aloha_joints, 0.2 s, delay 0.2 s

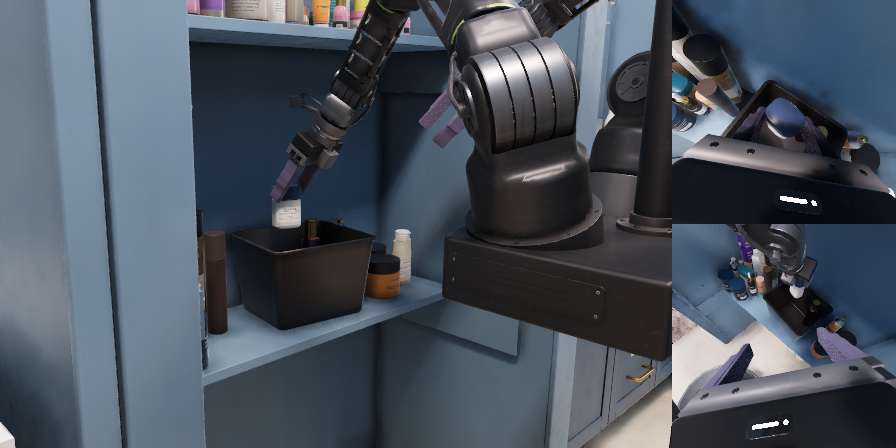R joints 9 -18 9 144 23 23 100, 430 -136 396, 52 39 -76, 77 -61 21, 110. L joints -41 57 -25 84 137 -28 74, 687 10 261, 57 13 -81, 23 -97 0, 61. Torso joints 535. Camera -319 839 476, 70 -68 -21, -69 -72 1
[-0.716, 0.989, -0.433, 1.466, 2.387, -0.497, 1.286, 0.56, 0.152, -0.310, 0.161, 2.516, 0.396, 0.402, 1.754, 1.00, 0.535]

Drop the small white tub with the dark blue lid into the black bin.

[-0.668, 1.145, -0.455, 1.376, 2.386, -0.421, 1.326, 0.47, 0.153, -0.311, 0.162, 2.515, 0.395, 0.404, 1.756, 1.00, 0.535]
